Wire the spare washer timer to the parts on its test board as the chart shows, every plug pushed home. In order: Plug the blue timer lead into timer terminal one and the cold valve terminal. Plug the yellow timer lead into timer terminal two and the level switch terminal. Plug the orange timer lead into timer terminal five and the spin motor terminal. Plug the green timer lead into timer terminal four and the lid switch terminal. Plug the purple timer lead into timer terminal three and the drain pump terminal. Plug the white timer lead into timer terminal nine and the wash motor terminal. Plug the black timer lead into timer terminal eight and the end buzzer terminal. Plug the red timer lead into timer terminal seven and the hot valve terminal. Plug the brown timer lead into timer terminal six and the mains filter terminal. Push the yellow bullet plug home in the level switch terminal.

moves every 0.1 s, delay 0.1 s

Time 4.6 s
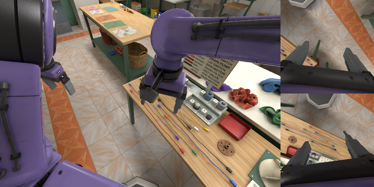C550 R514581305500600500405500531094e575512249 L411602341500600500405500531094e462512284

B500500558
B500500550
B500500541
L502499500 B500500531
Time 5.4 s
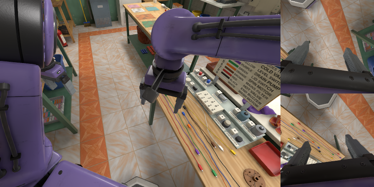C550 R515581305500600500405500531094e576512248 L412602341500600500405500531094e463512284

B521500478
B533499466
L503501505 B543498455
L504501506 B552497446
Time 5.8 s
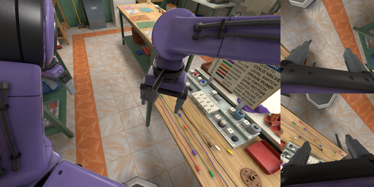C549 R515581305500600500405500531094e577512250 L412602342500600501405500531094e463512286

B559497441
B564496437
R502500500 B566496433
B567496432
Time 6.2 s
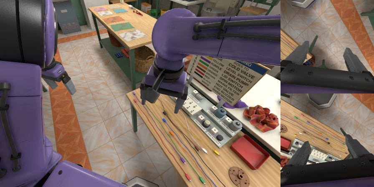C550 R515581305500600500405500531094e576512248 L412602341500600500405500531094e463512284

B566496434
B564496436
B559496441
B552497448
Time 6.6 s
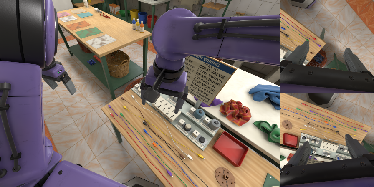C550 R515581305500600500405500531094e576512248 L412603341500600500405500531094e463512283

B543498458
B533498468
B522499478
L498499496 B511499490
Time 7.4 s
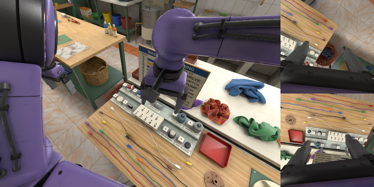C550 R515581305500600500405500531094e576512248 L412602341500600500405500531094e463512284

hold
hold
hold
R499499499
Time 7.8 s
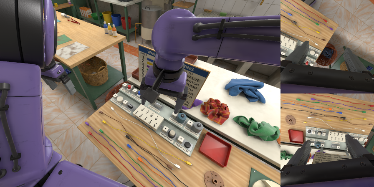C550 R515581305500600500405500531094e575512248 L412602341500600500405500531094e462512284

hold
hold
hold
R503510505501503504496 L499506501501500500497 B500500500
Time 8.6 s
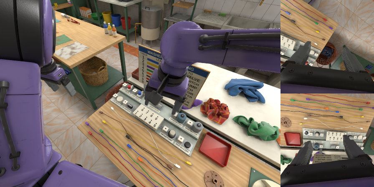C550 R517588308491600503408491537082e581514249 L411607341500600503405499531085e462512285

R529563526511517525490e552531502 L501545505510498503491
R534564524513517525500e550532497 L503546503511497503500
R538562520515517523490e545532494 L505546502511496504490
R544559515516517521500 L508545501510495505500
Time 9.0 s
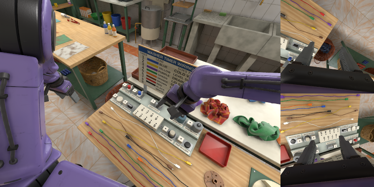C550 R526609317465591519424460552062e598525250 L411623343496599515404492528068e458514290

R549556510516517518489 L513544501510494505488
R555553505516518515500 L519542501509492504500
R560549501515519511489 L524540500508491503488
R564545496515521506500 L528536498506490502500e436509512
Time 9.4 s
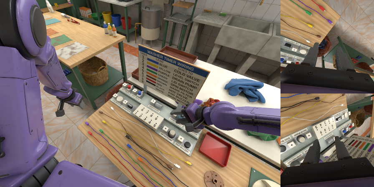C550 R543630322451575545449434555041e609534248 L415639344489596526403484520046e449515295

R568542492515525500491 L531533496506489501488e432518514
R570540486513530493500 L533530496507487501500e439526517
R572538481510535487500 L535528495509486500500
R570534476505537482500 L537525493512486499500
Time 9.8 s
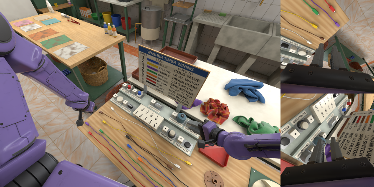C550 R566646319465563570468422554021e606535254 L426652343483594531402481505022e427521300

R566529471501538479500 L537522491514485499500
R558524465496538477500 L537520488514485499500
R550521459492538478500 L536519485514484498500
R542518451488538479500 L536517481514484498500
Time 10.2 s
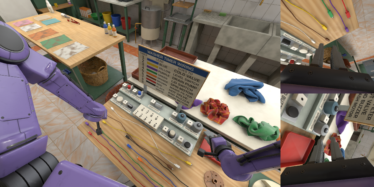C550 R589657310514563577477426564021e597540267 L439661340477588541403482484022e422534310

R535517442485537482500 L536516478514483499500
R526519430481536486500 L535515476513483499500
R518522421479534490500 L534516475512483499500
R510525416478532494500 L533518474510484500500
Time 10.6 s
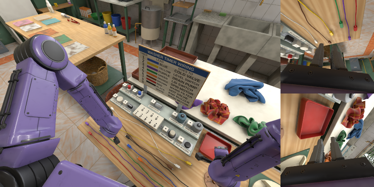C550 R603663290558565549495442582021e589546275 L453667332468580550409488461022e437547320

R503527415478529498500 L532520474509484500500
R497528416478526501500 L531522473508484500500
R493527416478525503500 L531522473507484500500
R490525415479524504500 L530522472506484501500
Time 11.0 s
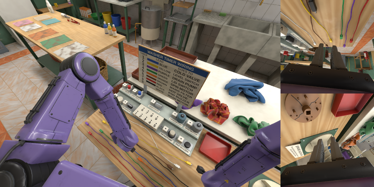C550 R605673260571570507525465590021e594558277 L464674323458574552419494442022e455561324

R488523417480523505500 L530521473505484501500
R487519426483520505500 L526518475505486501500
R488515438485516504500 L522515479504488501500
R491511454489512503500 L516511484503491500500
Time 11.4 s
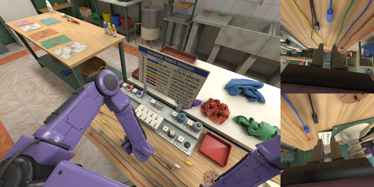C550 R601681231565570471550489586021e602572273 L475681313447570548432498427022e468575321

R493508468492509503500 L511507489501494500500
R496504483 L506504494
L502502498500499500500
hold
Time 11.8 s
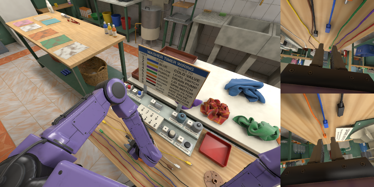C550 R599684218558568456561500580021e606578270 L480684309442568545439500421022e473581319

hold
hold
hold
R503511501 L501510501
R505522502 L503521503
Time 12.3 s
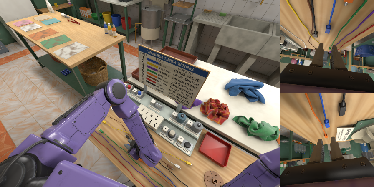C550 R599684217558568455561500579021e607578270 L480685309442568545439500421022e473581319

R506528502 L503529503
R504527502500499500500 L503528503
R502521501 L501523501
R501515500 L500516500500500499500
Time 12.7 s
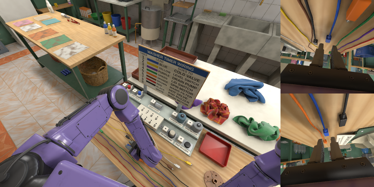C550 R601693218558568455561500580021e606585269 L481693310442568545439500421022e474588317

R500508500 L500509500
R500504500500500500479 L500503500500500499478
L500501500
hold
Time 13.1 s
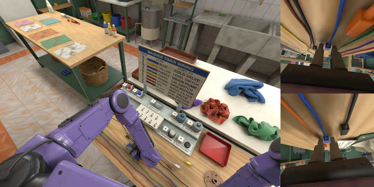C550 R601697218558568456560500580012e605589269 L481697310442568545439500421022e475592316

hold
R500500502 L501500501
R501496510 L503498507
R502491522 L507495515
R501483538 L512491527
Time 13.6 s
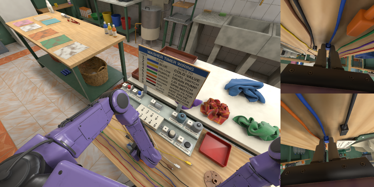C550 R601697219559568456560500580012e605588270 L481697311442568545439500421012e475591316

R498477553 L516488537
R492474564 L519486546e495488505
R487473570501500500500 L520485550500499499500
R479474571504501503500 L518484551500496493500
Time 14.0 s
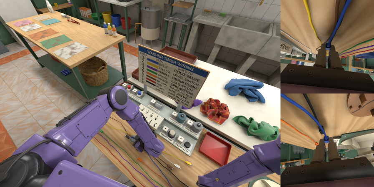C550 R600689236558568456560500580012e604577272 L487694322442568544439500421012e474587318

R473475571508503507500 L516483549499492486500
R466477569513504511500 L513483548499489479500
R460478568517505514500 L511483546499487475500
R455479566519505515500 L508482546499485473500
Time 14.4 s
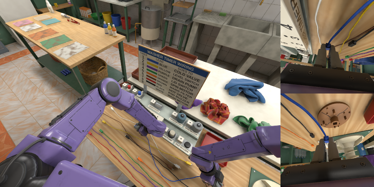C550 R591680262552576460563498578012e602565273 L493688340449577539447507416012e466582322

R451481565520505516500 L506482546499485472500
R447484563520506517500 L503482546499485473500
R444486562521506518500 L500482546498485473500
R441488561521506518500 L497482545498485473500
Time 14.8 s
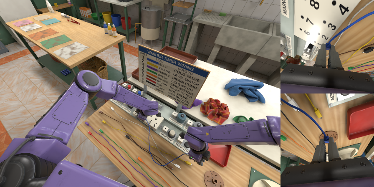C550 R574673286533592478568493573012e604560270 L495681357471591530468520407012e447579326

R440489560521506518500 L493482545498485472500
R438491559521506518500 L489482544499485472500
R436493558522506518500 L485481544499485473500
R434496557522506518500 L480481542499485473500
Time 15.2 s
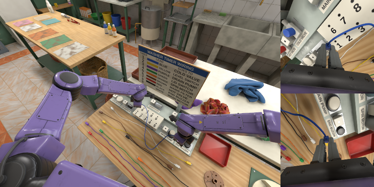C550 R552669307512599501575491565012e603563272 L493675373498597525495525403012e430580325

R434497556522506518500 L477481540499485473500
R434499555522506519500 L474482538498485473500
R434502555522506519500 L473482537498485473500
R435506555522506519500 L472484537499485473500
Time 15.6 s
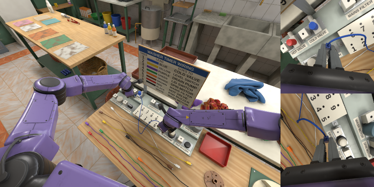C550 R529667328491596527582492557012e596571277 L486668388526593525521520404012e416583320

R437509554521506518500 L473488537499485473500
R446512548519505516500 L481497533499487476500
R456515539516504513500 L490505527499489480500
R471516528512503510500 L500510517500492485500
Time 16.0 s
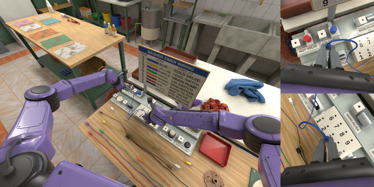C550 R507669348475583550587497549012e585585282 L476663401550581530543507410012e410590316

R483515518508502507500 L504510510500494490500
R492510509
R497506502 L502502501500498498500
hold
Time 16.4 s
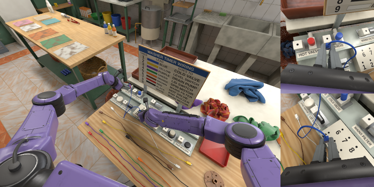C550 R499674356469574560589500546012e578595282 L476667406559573534551500414012e412596316

hold
R500501499
hold
hold
R497504510501500500500 L511504506
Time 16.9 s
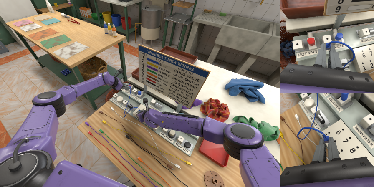C550 R498675356469574560589500546012e578596282 L476667406559573535551500414012e412596316

R493508520 L522509512501500499500
R492512525 L528514515
R493514523501500501500 L524517515501500499500
R496515516 L516516510501500499500
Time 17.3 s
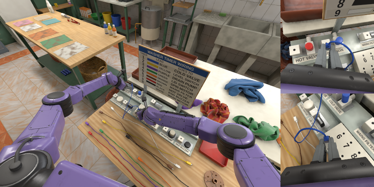C550 R497677362469573560589500546012e572598283 L482669410560572535551500414012e420599318

R498513508 L509514504
R499512502 L503512501
R499512500 L501512500
R499513500 L501513500
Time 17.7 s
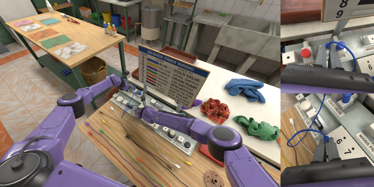C550 R495682366468572561589500546012e567602282 L487675412560571536551500414012e430603319

R500513500 L500513500
R500515500 L501514500
R500518501 L501517500
R500516501 L501517500
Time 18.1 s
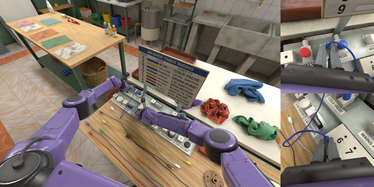C549 R495686367468571562589500546012e565605282 L487678414561571537551501414012e434605320

L501513500
R500508500 L501507500
R500502500 L501501500
R500501500 L500500500
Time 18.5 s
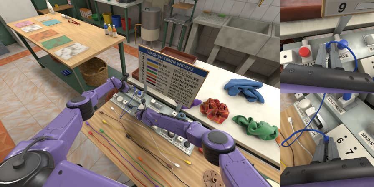C549 R495686368467570563589500546012e564606283 L487679414561570537551501414012e436606321

hold
hold
hold
R500501499499501500510 L501500500500500500510
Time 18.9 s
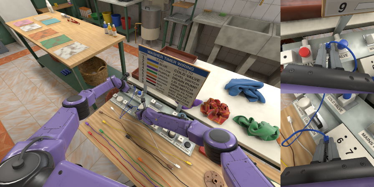C550 R495686366468572561589500546012e565604281 L487678413560571536551500414012e433605319

R500501499499501500506 L501500500500500500506
hold
R500499500
R502491497 L497491498
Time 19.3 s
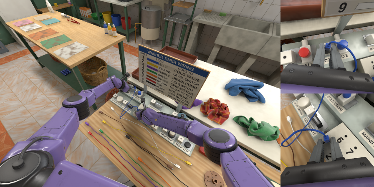C550 R495686366468573561589500546022e565604281 L487678412560571536551500414018e433605319

R504478492 L492478496
R507469488 L487469493
R510469485 L486469489
R518474478497498496500 L481474482499503506500
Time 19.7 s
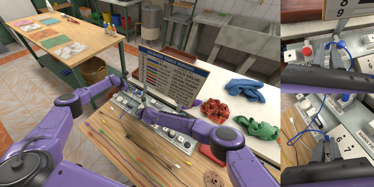C550 R496680363468573561589500546018e570600282 L485672411560571536551500414018e425601318

R532477467490495490500 L473479473499508516500
R546482455483492483503 L464486464498513527503
R558489446477490477500e529444498 L458496456498516534500
R563497440474489473500 L454504451498518538500e476467492
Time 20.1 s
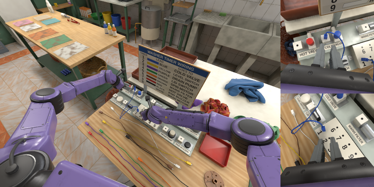C550 R506671353474581553586496550021e582587283 L476664403550581531544508410020e410590316

R566502438472488472500 L453511450498518540500
R567506438471488472500 L454516451498518540500
R567509439471488472500 L456518452498518540500
R566512438471488471500 L458520453497518540500
